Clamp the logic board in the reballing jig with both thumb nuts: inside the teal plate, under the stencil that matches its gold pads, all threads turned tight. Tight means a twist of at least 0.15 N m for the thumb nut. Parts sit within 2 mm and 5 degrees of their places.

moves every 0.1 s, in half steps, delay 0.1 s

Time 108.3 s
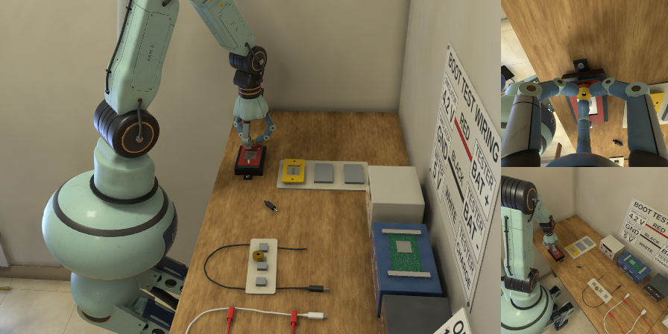C532 R495691589500600500560500420019t500483632i515508633m484508632e456560551

R501502502500614500500
R501502502501614502500
R501502502503604501500
R501502502502564499500
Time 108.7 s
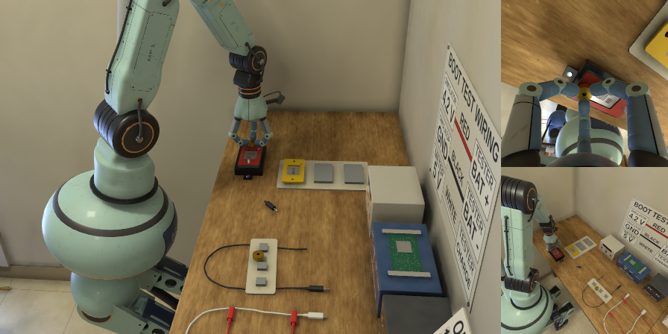C532 R495691589499600500477500403019t500483632i515508633m484508633e456560551

R501502502500522500500
hold
hold
R501502502500496500500t500503498i495498497m505497497
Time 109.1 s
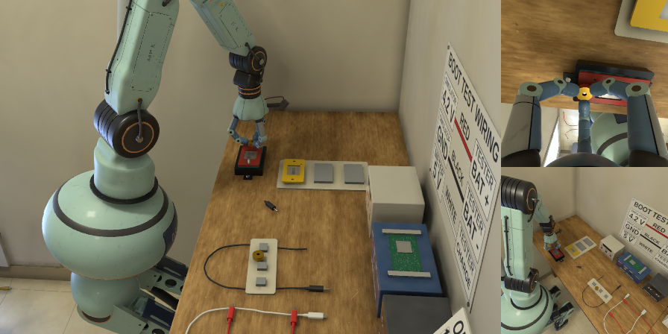C532 R495691589500600500450500413019t500483632i515508633m484509633e456560551

R501502502500492500500t500499500i499500500m501500500
R501502502500482500500t500498500i502501500m498501500
R501502502500468500500t500495500i504502500m496502500
R501502502500434500500t500495500
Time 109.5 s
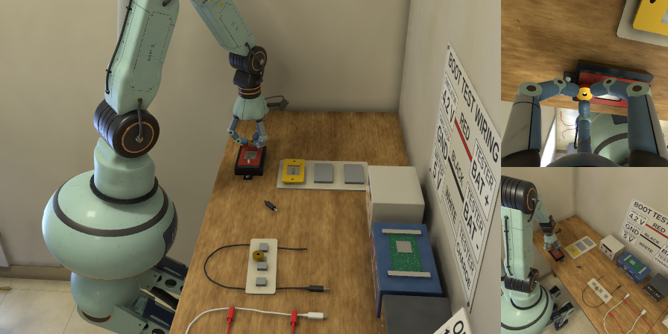C532 R495691589500600500456500410020t500482632i516509633m483509633e456560551

R500500500499400498500t500497500i503501500m497502500
R500500500499388498500i502501500m499501500
R500500500500386500500
R500500500500386500500
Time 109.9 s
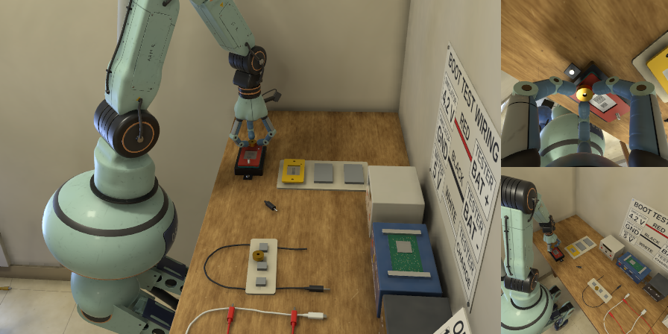C532 R495691589500600500520500402029t500478632i519511633m480511633e456560551

R500500500499388498500
R500500500497388499500t500499501
R500500500498388501500
R500500500500388500500
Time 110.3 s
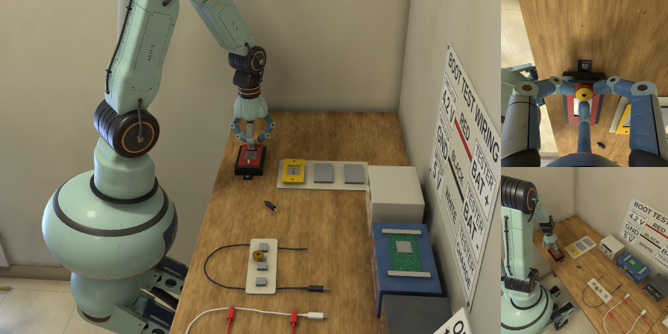C532 R495691589500600500588500453029t500478632i520511633m480511633e456560551

R500500500500386500500
R500500500500386500500
R500500500499386498500
R500500500499386498500
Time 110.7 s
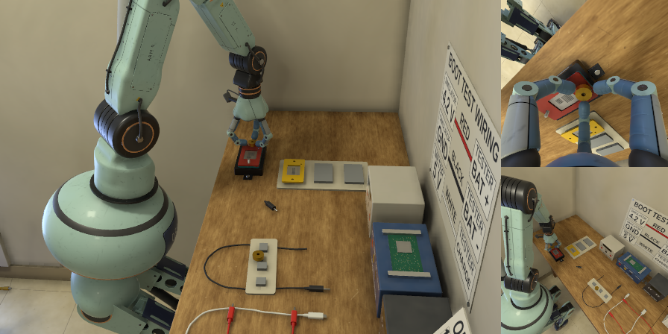C532 R495691589500600501593500537030t500477633i520511633m480511633e456560551

R500500500497386499500
R502500499497386499500
R500500500498386501500
R500500500500388500500
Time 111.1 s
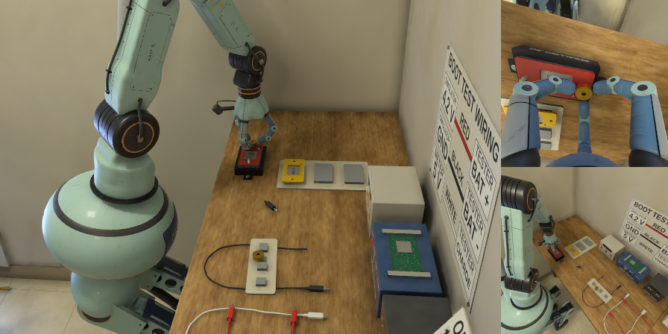C532 R495691589500600500531500595030t500477633i520511633m480511633e456560551

R500500500500388500500
R500500500499386498500
R500500500499386498500
R500500500499386498500
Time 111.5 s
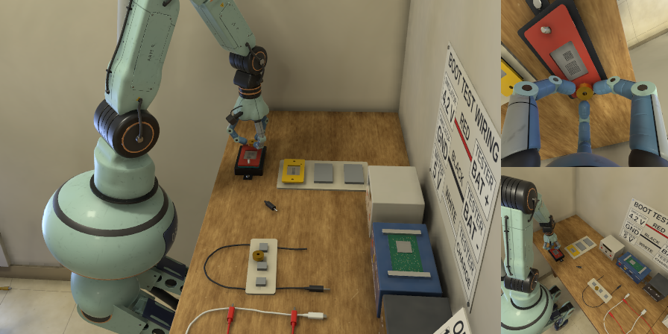C532 R495691589500600500449500586030t500477633i520511633m480511633e456560551

R500500500497388499500
R500500500498386501500
R500500500500386500500
R499500498499386498500
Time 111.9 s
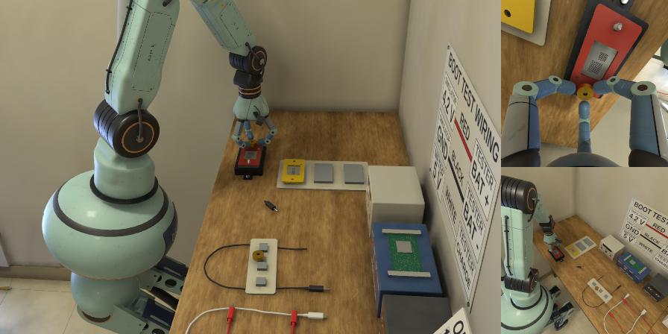C532 R495691589500600500401500515030t500477633i520511633m480511633e457560551

R499500498499394498500
R500500500500434500500
hold
hold
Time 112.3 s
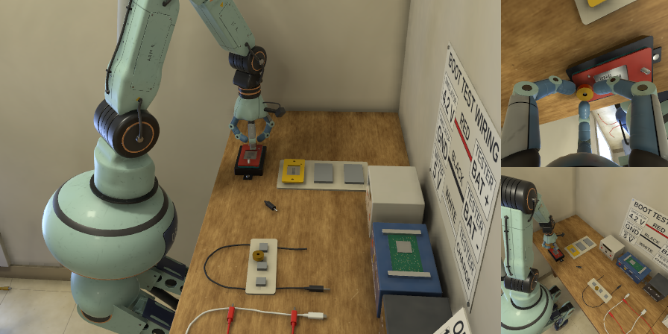C532 R495691589500600500415500447030t500477633i520511633m480511633e456560551

hold
Rt500505500i495497500m505498500
R500500500500502500500
R500500500500506500500t500505500m505498500
R500500500500510500500t500504500i499500500m505497500
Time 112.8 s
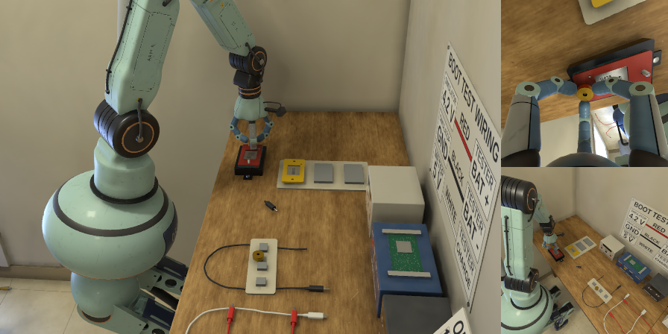C532 R495691589500600500416500446023t500480633i517510633m483510633e456560551

R500500500500520500500t500504500i499500499m500500499
R500500500500538500500t500500499i497499498m502499498
R500502500500570500500t500501498i493497496m505496496
R500502500501598502500t500503496i491496494m508495495
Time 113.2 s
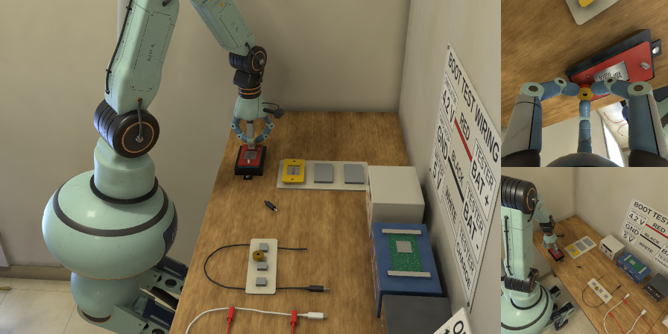C532 R495691589500600500408500462021t500483633i517509633m484510633e456560551

R501500502501610502500i491496495
R501500502500612500500t500504497i491496495
R501500502500612500500t500504498i490496495m508495495
R501500502500614500500t500505497i489496494m509494494
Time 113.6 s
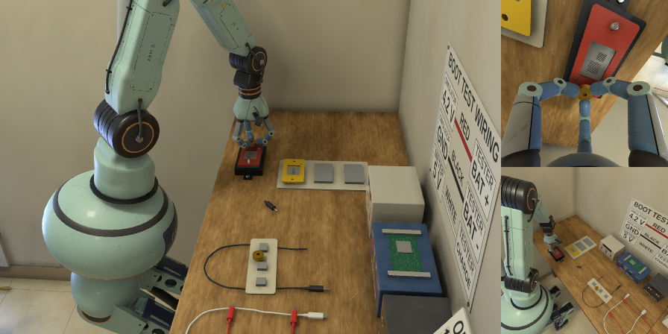C532 R495692589500600500408500539019t500483632i516508632m485509632e456560551

R501500502500612500500
R501500502502612499500
R501500502503612501500
R501500502501612502500
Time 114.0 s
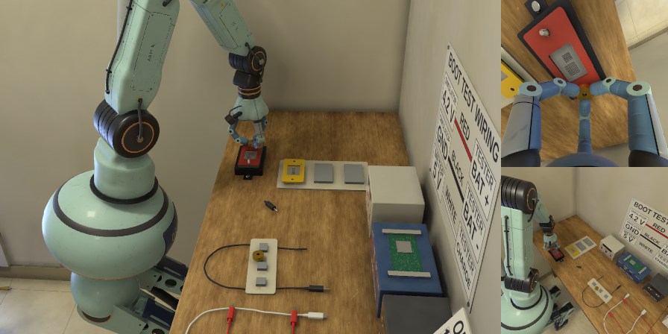C532 R495692589500600500471500596019t500483632i516508632m485509632e456560551

R501500502501614502500
R501500502502614499500
R501500502500612500500
R501500502501612502500
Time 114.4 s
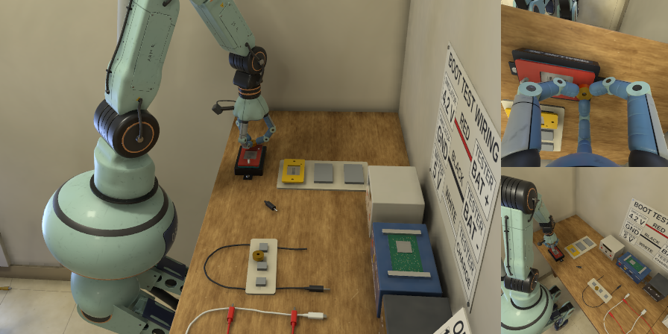C532 R495692589500600500554500584019t500482632i516507632m485508632e456560551

R501500502503612501500
R500500500502612499500
R500500500500614500500
R501500502501614502500
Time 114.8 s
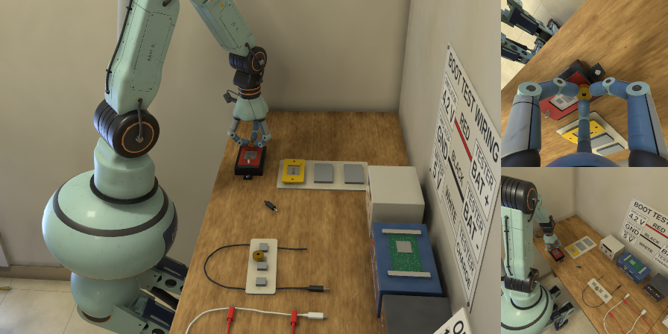C532 R495692589500600500599500515019t500482632i515508632m485508632e456560551

R501500502502614499500
R500500500500614500500
R500500500501610502500
R501500502502612499500
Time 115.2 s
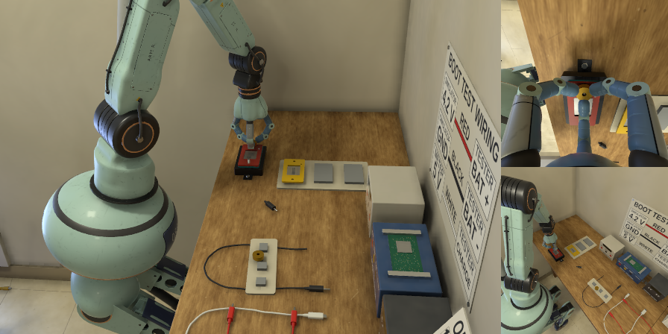C532 R495692589500600500575500434019t500482632i515508632m485508632e456560551

R501500502502614499500
R501500502500612500500
R501500502500612500500
R501500502500604500500
